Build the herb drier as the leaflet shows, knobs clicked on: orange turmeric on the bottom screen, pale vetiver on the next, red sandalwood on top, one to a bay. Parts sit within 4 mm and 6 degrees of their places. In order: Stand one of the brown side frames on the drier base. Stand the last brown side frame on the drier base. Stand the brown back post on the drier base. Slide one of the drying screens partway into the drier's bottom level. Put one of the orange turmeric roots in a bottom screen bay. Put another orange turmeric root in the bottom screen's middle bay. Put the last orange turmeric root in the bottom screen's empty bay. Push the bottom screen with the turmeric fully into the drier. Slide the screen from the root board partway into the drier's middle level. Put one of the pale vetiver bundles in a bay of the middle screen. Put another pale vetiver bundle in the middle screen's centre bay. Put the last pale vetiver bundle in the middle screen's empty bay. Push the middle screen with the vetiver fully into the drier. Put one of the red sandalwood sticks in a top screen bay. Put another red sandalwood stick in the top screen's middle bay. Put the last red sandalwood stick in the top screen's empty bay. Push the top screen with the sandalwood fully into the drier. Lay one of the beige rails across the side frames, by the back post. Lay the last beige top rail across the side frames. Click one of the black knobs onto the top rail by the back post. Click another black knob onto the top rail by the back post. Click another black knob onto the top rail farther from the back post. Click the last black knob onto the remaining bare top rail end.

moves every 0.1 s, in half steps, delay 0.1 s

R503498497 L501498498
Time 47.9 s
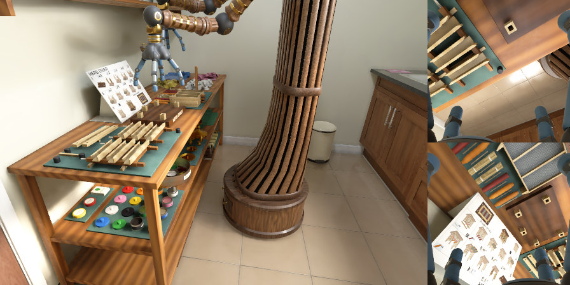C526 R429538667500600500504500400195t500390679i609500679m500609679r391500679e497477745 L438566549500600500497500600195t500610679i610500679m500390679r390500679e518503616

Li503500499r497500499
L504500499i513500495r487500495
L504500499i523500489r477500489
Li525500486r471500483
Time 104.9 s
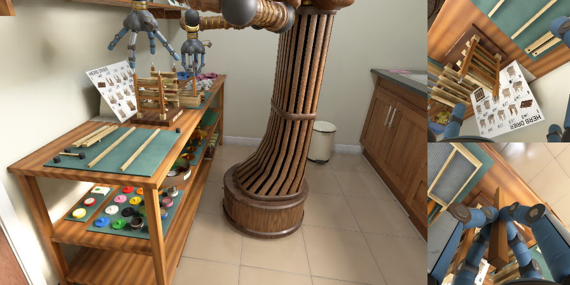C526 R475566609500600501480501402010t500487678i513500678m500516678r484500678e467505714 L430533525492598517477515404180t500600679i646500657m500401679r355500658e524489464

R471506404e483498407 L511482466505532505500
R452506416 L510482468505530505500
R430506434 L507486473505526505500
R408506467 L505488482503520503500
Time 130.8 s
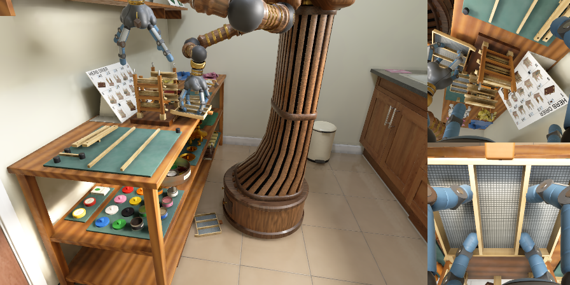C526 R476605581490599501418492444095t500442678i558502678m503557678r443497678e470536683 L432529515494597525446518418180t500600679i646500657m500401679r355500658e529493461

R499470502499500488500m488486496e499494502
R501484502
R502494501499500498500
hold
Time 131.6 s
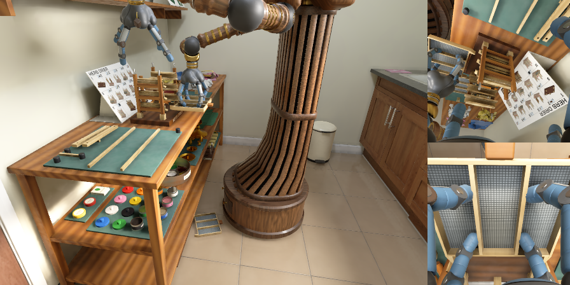C526 R475598581500600500417499444095t500442678i558503678m503557678r443498678e469534685 L432529515494597525446518418180t500600679i646500657m500401679r355500658e529493461

R461498511
R460498511
R459498509e495488505
R461500509501502504500
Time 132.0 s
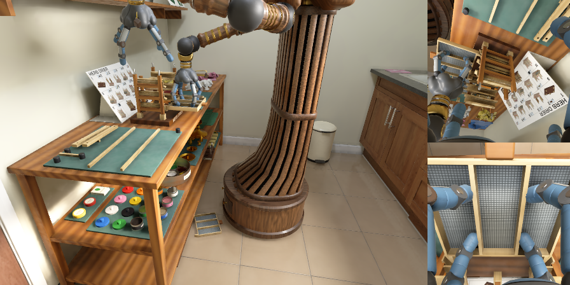C526 R466598583500600500417500444095t500442678i558503678m503557678r443498678e469533687 L432529515494597525446518418180t500600679i646500657m500401679r355500658e529493461

R463500510
R467500509500500506500
R473502507500500506500
R487500506501500504500
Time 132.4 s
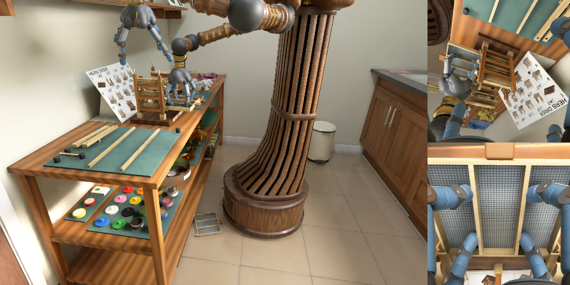C526 R457599585496600500417497444095t500442678i558503678m503557678r443498678e468531689 L432529515494597525446518418180t500600679i646500657m500401679r355500658e529493461

hold
hold
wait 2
Rt501508499i489496498m496490498r510504498
Rt500503499i496497499m497496499r504503499
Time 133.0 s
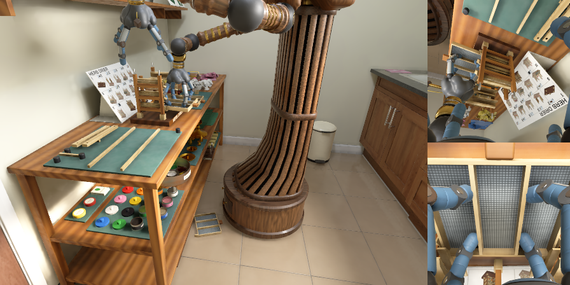C526 R456599585495600501417496444095t500442678i558503678m503557678r443498678e468531689 L432529515494597525446518418180t500600679i646500657m500401679r355500658e529493461

Rt500499500i501500500m500501500r499500500
Rt500499500i501499500r498501500
Rt500498500i502499500m499502500r498501500
Rt500498500i502499500m499503500r497501500
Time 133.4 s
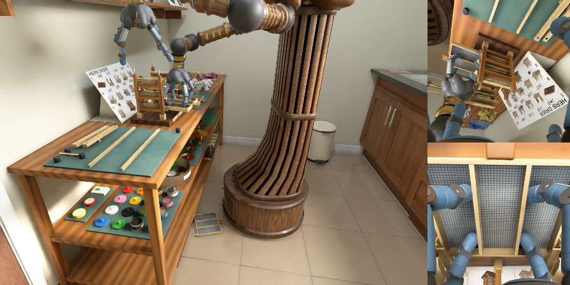C526 R456599585495600501417496444099t500440679i559504678m504558678r442496678e468531689 L432529515494597525446518418180t500600679i646500657m500401679r355500658e529493461

Rt500494500i506498500m498507500r493502500
Rt500493500i507497500m497509500r491503500
Rt500495500i506497500r491503500
Ri503498501m498503501r495502501
Rr499501501
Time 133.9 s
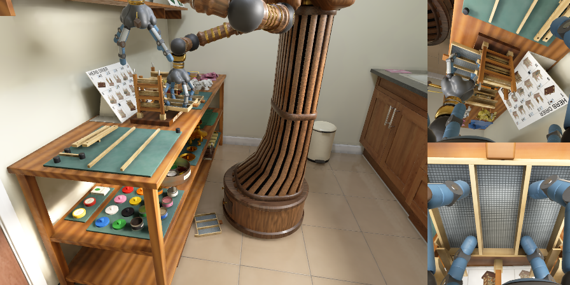C526 R456599585495600501417497444113t500433678i566501678m501566678r434499678e468531689 L432529515494597525446518418180t500600679i646500657m500401679r355500658e529493461

hold
R502496501t500501500r502500500
R504484501r502500500
R508470500i499500500
R523458500e495482495
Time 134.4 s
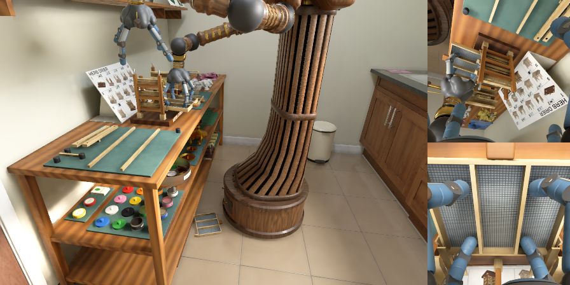C526 R456597585495600501417497444113t500434678i567500679m500567679r433500679e468530688 L432529515494597525446518418180t500600679i646500657m500401679r355500658e529493461

R539454498e493480491
R541464497e495486491
R533480499e498494492
R519490501
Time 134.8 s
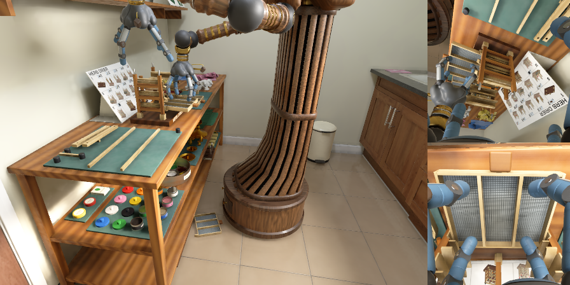C526 R462589584495600500417496444113t500434678i566500679m500567679r434500679e467527688 L432529515494597525446518418180t500600679i646500657m500401679r355500658e529493461

hold
hold
hold
R514498513t500502501i497500500m500497500r503500500
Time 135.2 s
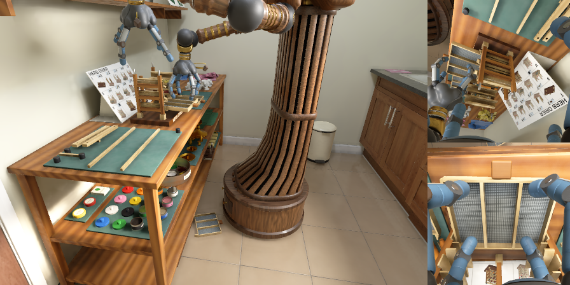C526 R465588584495600501417496444113t500434678i566500679m500567679r434500679e467526687 L432529515494597525446518418180t500600679i646500657m500401679r355500658e529493461

R528498525t500508501i491500500m500491500r508500500
R540496547t500512500i488500500m500488500r512500500
R548496570t500513500i487500500m500488500r512500500
R542498590t500513500i487500500m500487500r512500500e514508581
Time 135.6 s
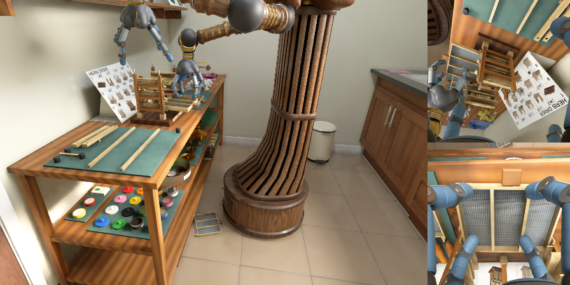C526 R470588589495600500417496444099t500441679i560500679m500560679r440500679e467528693 L432529515494597525446518418180t500600679i646500657m500401679r355500658e529493461

R530498602t500512500i487500500m500487500r512500500e519506592
R521498606t500513500i487500500m500487500r512500500e526504601
R513500608t500513500i487500500m500487500r512500500e525476605
R496504607501500498500t500513500i486500500m500487500r512500500e526454607
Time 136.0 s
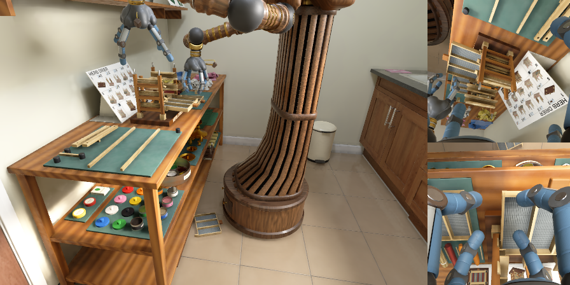C526 R477587610495600500417495444069t500457679i545500680m500545679r454500679e472530713 L432529516494597525446518418180t500600679i646500657m500401679r355500658e529493461

R479508603t500506500i488500500m500488500r512500500e535466602
R450512589t500506499i493500499m500494499r506500499e538486583
R426518570501498496500i496500499m500495499r506500499e531494558
R410524550t500504499i495500498m500496498r504500499e517496531
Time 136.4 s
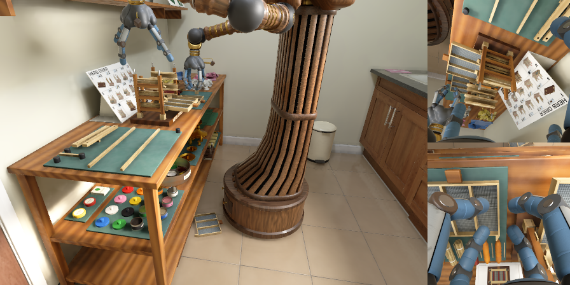C526 R469590633496600500417496444043t500469679i530500679m500531679r467500679e481523738 L432528515494597525446518418180t500600679i646500657m500401679r355500658e529493461

R402524536501500498500t500508497i488500495m500488495r511500496e505496511
R400522530t500499500i499500500m500499500r499500500e500498500
R400522528500500500500t500504498i494500497m500494497r506500497e496500493
R402524527500498500500t500496502i506500503m500505503r497500503e494510485
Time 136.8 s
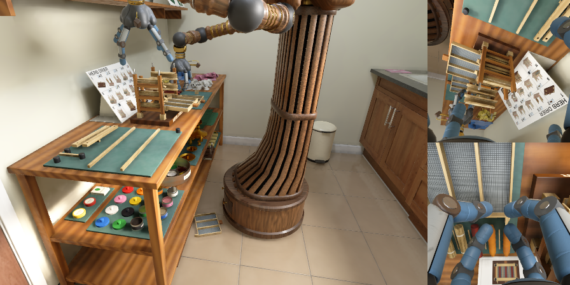C526 R451595640499600500418499443029t500475677i523500676m500524676r474500676e482523740 L432529515494597525446518418180t500600679i646500657m500401679r355500658e529493461

R406526522500498500500m500504502r498500502e492520477
R419530508
R436534493
R456530485
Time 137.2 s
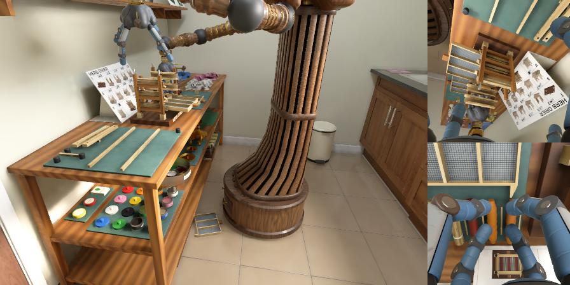C526 R430601645501600500418501442037t500471679i528500679m500528678r471500679e481526736 L432529516494597525446518418180t500600679i646500657m500401679r355500658e529493461

R475522484499500502500
R489510491
hold
hold
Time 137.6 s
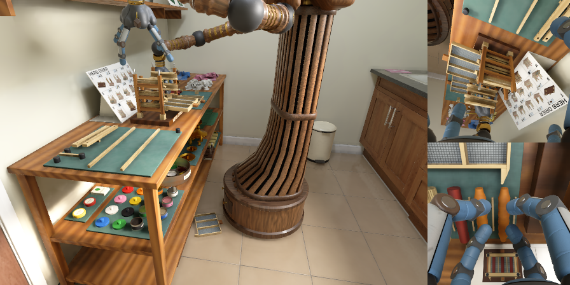C526 R423606642501600500418500442038t500471679i528500679m500529679r471500679e478528730 L432529515494597525446518418180t500600679i646500657m500401679r355500658e529493461

hold
hold
hold
hold
R502500499
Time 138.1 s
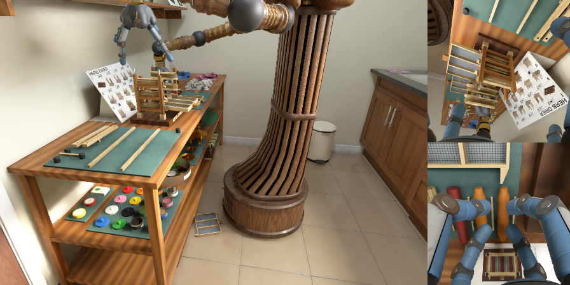C526 R423606641500600500418500442038t500471679i528500679m500529679r471500679e478528730 L432529515494597525446518418180t500600679i646500657m500401679r355500658e529493461

hold
R502498501
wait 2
R502510499t500499500i502500500m500501500r499500500
R501524496
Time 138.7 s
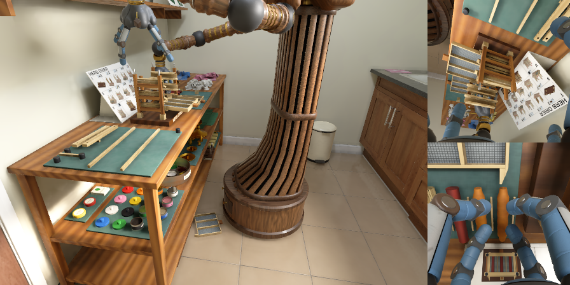C526 R423606641500600500418500442038t500471679i528500679m500529679r471500679e478528730 L432529515494597525446518418180t500600679i646500657m500401679r355500658e529493461

R500538492500502500500m500501500
R498542492e496516478
R501536496
R502524499
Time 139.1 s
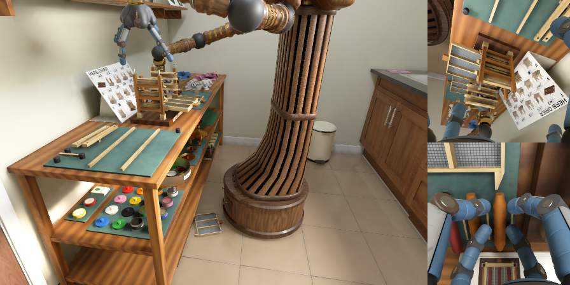C526 R422614639501600500418500443040t500470679i530500679m500530679r470500679e478532727 L432529515494597525446518418180t500600679i646500657m500401679r355500658e529493461

R502512501
Rm500501501
hold
Rm499502501r498501501
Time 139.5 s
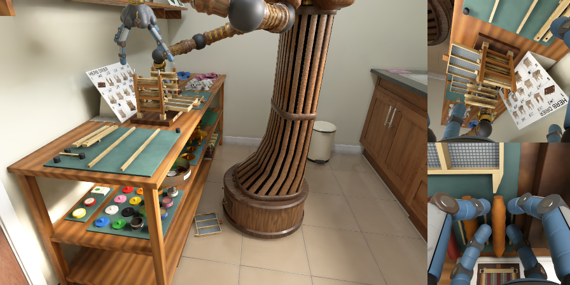C526 R422616639500600500418500443039t500470679i530500679m500529678r471499678e479533727 L432529515494597525446518418180t500600679i646500657m500401679r355500658e529493461

Rt500503500i497500500m499499501r501501501
Rt500505500i494500500m500497501r503501501
Rt500505500
Rt500505500i499500499m499496500r504501500
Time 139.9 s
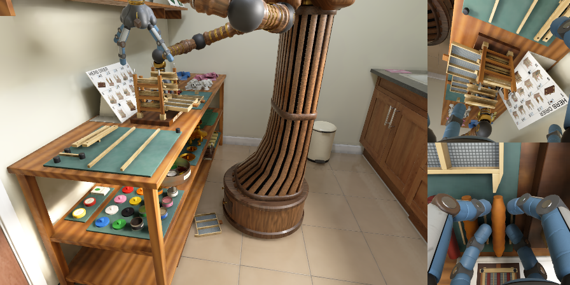C526 R422616639499600500418499443036t500472679i529500680m501528678r472499678e479533727 L432529515494597525446518418180t500600679i646500657m500401679r355500658e529493461

Rt500501500m500495500r505501500
Rm499500500
Rt500504498i494500498m500497499r502501499
Rt500507497i489500496m499494497r505501497
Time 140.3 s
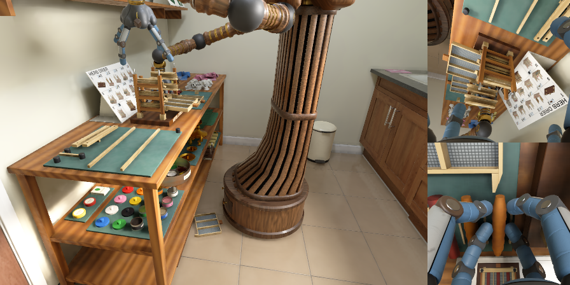C526 R422616639499600500418499443032t500474680i529500679m501526679r475499679e479533727 L432529515494597525446518418180t500600679i646500657m500401679r355500658e529493461

Rt500510496i484499494m499489495r509501495
Rt500509496m500489495r510501495
Ri486499494
R501506504502500499500
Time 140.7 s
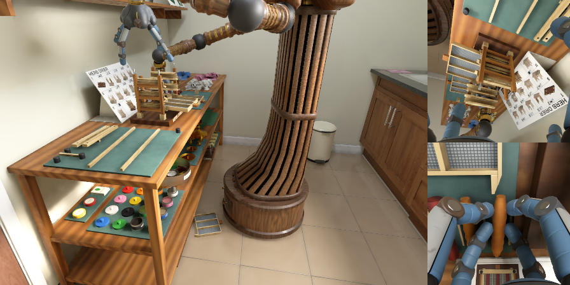C526 R422617639500600499418499443027t500478678i527501679m501524677r477498677e479533727 L432529515494597525446518418180t500600679i646500657m500401679r355500658e529493461

Rm499491496r509503496
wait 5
R502502506r508504496
R501490504
R502472506
